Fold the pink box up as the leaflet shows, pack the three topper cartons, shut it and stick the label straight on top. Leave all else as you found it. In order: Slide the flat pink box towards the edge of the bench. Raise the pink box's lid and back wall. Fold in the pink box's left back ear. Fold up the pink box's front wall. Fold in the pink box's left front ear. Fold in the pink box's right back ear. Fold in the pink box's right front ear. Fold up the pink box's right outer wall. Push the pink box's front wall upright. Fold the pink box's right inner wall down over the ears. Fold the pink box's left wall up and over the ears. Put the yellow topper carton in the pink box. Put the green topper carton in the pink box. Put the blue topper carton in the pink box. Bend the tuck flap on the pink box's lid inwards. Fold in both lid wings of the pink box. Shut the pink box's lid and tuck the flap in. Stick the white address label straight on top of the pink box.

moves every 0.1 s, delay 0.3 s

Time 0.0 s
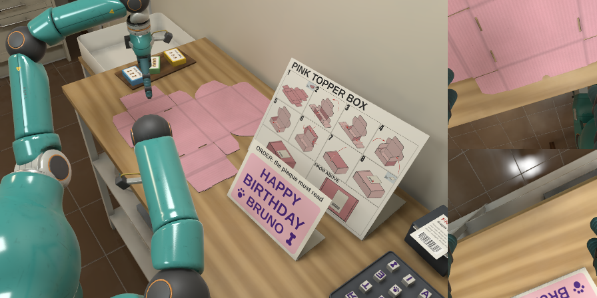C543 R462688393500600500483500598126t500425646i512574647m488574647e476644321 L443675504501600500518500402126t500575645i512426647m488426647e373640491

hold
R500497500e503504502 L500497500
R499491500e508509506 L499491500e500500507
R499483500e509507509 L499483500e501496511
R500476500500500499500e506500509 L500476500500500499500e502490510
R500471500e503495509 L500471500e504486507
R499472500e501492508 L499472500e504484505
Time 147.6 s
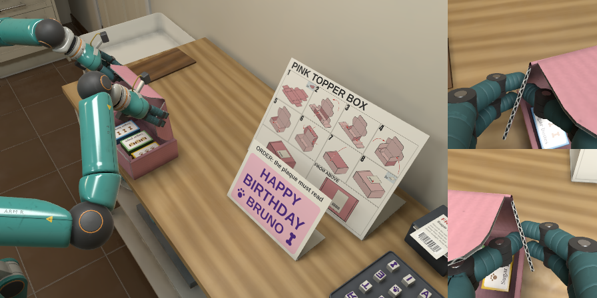C543 R453682469554573543563499422000t500493644i512506645m488509646e427673379 L422682515561573532545502411000t500507643i512495645m488491646e327660535

R483521493514505483500e476549486 L487521485511495481500e486556485
R484523493515502480500e469555479 L487525487513498479500e477558483
R485525493515501479500e464554474 L487528489514500479500e470557482
R487525494511499483500e466544475 L489528491511501484500t500479488i500517492m500519491e470548483
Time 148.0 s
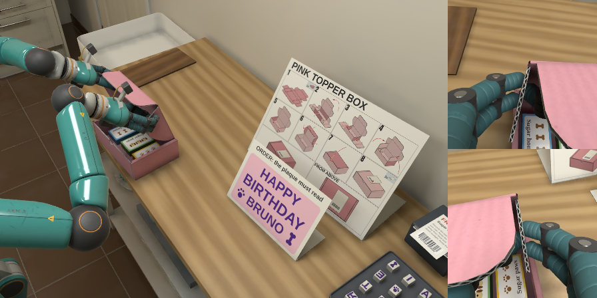C543 R446686467574553541547504412000t500493644i512506646m488508646e421687376 L417685510568553551561497421000t500507643i512495645m488491646e325676530

R490519496507498487500e471531478 L492524494509502489500e473536484
R493516497503497489500e475522481 L494522497508503493500e475526487
R495514497501496490500e478518481 L495521499508504496500e475521490
R498512498498494490500e483513481 L496518501509505499500e476516493
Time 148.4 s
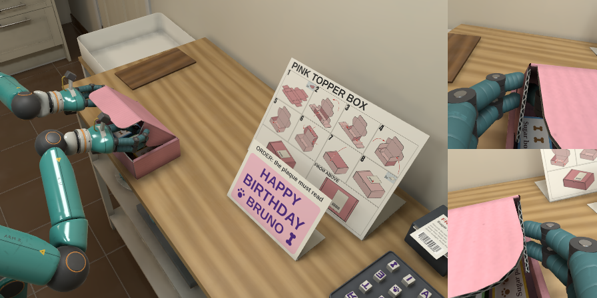C543 R441694463584524548548508412000t500493644i512506645m488508646e407705366 L412692506579523557560493420000t500508643i512495645m488493645e313696524

R500510499496493490500e487509482 L497516502510506501500e479512496
R500506500 Le486506498
L500509503502501503500
L501508503501500503500t500478486i500517491m500516492
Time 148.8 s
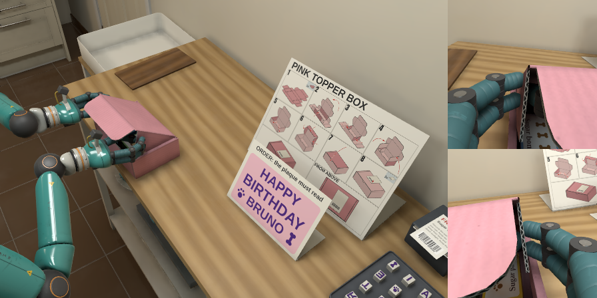C543 R439699461584510554554501416000t500493644i512506645m488508646e399711357 L409697505583509554555499416000t500508644i512495645m488494645e303703521

hold
hold
L500500501500500500500
hold
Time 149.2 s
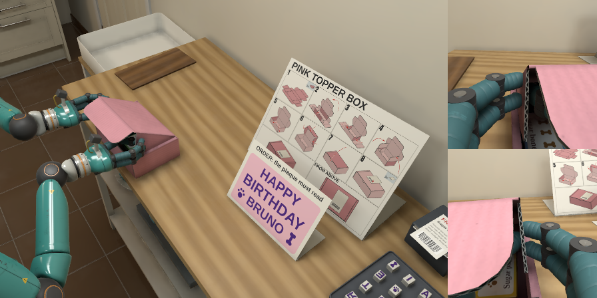C543 R439700461583508556556498417000t500493644i512506645m488507646e398712357 L409698505585506553553502415000t500509644i512495645m488494645e302703521

hold
hold
L500500500500500500500
hold
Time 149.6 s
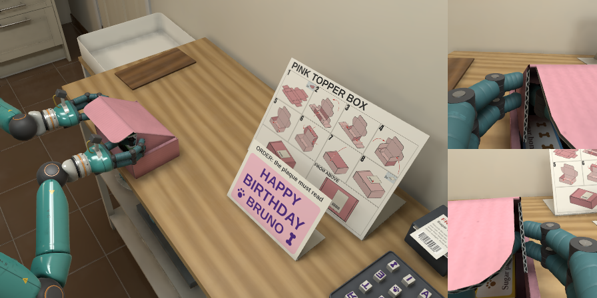C543 R439700461583508556556498417000t500493644i512506645m488507646e399712357 L409697505585506553553501415000t500508644i512495644m488494645e301703521

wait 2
Lt500479487i500516492m500515492
L500504501500500502500t500489495i500508497m500507497
L501508501500500503500t500501500i500500501m500500501e498504497
L501509502500500504500t500502500i500498500m500498500e497505496
L501509502t500503500i500497500m500497500
Lt500503500i500497499m500496499
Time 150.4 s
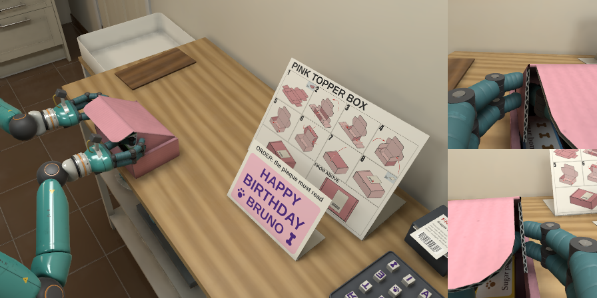C543 R439700461583509556556498417000t500493644i512506645m488507646e399711357 L409697505585506553553502415000t500509644i512494645m488494646e301704520

Lt500509500i500490500m500489500
Lt500518501i500481501m500481501
Lt500525501i500474502m500475501
Lt500519501m500480501
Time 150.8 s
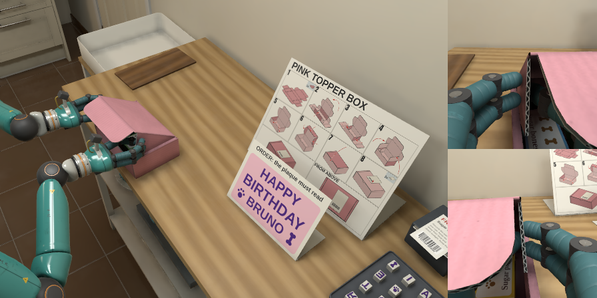C543 R439700461583509556556498417000t500493644i512506645m488507646e399712357 L409700505584509553553503415004t500512644i512491645m488491646e301705519

Lm500487500
Li500494500
hold
hold
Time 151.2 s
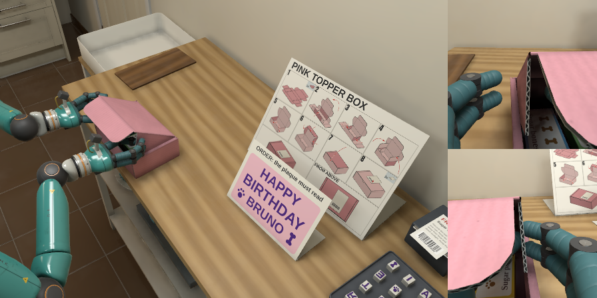C543 R439700461583509556556498417000t500493644i512506645m488507646e399712357 L409699505584509553553503415048t500534645i512469647m488469647e301705519

hold
hold
L500500500e498505496
L497500497499499499500e494511489
L491501493498498498500e490517481
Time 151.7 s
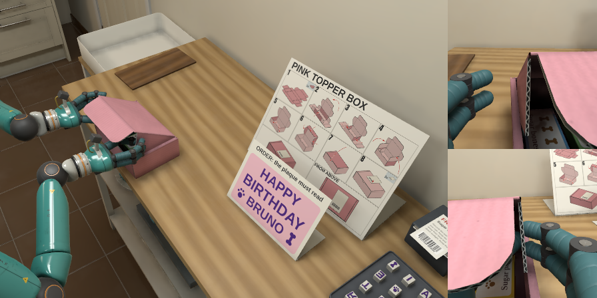C543 R439700461583509556556498417000t500493644i512506645m488507646e399712357 L409699505584509553553503415057t500538645i512463647m488463647e301705519

L487500492498502498500e481515485
L485502493499509500500e470508496
L484500500498511503500e468498507
L483498510495508509500e474491513
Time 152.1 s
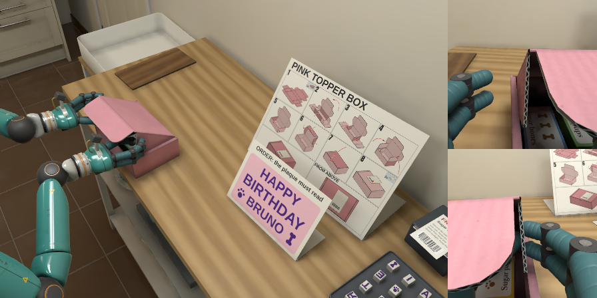C543 R439700461583509556556498417000t500493644i512506645m488507646e399711357 L406700503585508553553500415057t500538645i512463647m488463647e296710514

L483496517493505514500e482488515
L483495520493504516500e488485517
L486490521493505518500e498472528
L491482520492507521500
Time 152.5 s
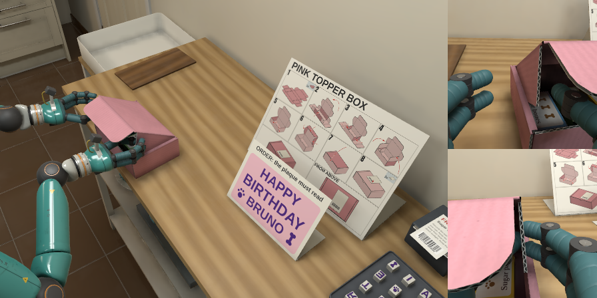C543 R439700461583509556556498417000t500493644i512506645m488507646e399712357 L399699506589522541542500409057t500538645i512463647m488463647e285708518

L496474516492509524500e523456535
L504469508492511527500e542463523
L512466499492514528500e556461518
L519467485494519522500
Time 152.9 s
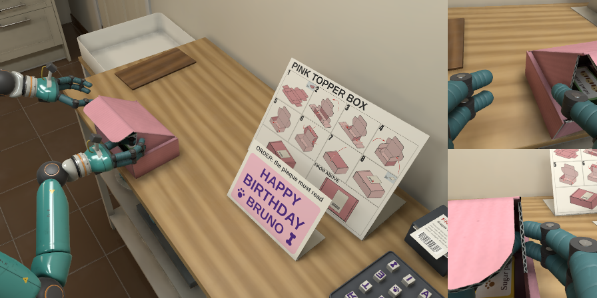C543 R439700461583509556556498417000t500493644i512506645m488507646e399712357 L395694514583547531534502406058t500538645i512463647m488463647e285697528

L523473472497525515500
L525479463500530507500
L527487458502534501500
L529499457502536498500
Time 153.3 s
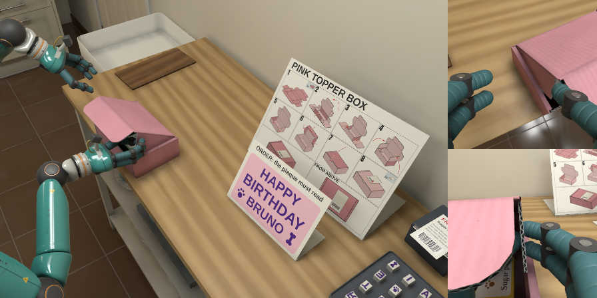C543 R439700461583509556556498417000t500493644i512506645m488507646e399712357 L401679508565576504504502400058t500538645i512463647m488463647e310678536

L530508459502535497500
L528515465502531497500
L524519472502526497500
L514521485501515498500
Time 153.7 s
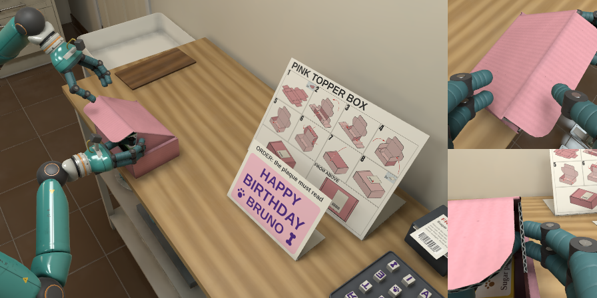C543 R439700461583509556556498417000t500493644i512506645m488507646e399712357 L413677489560576474455505411058t500538645i512463647m488463647e323675532

L505521496
L501514501
L500505501
R501501500
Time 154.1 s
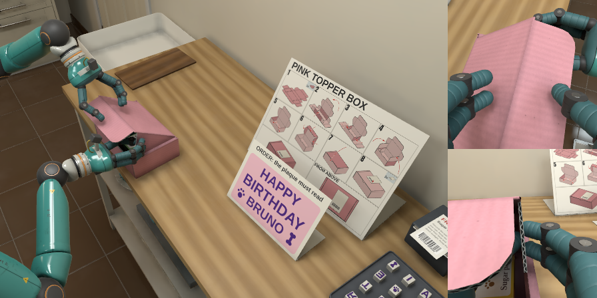C543 R439700461583509556556498417000t500493644i512506645m488507646e399712357 L419685481553575461435508425058t500538645i512463647m488463647e328678528

hold
hold
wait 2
L501500501
hold
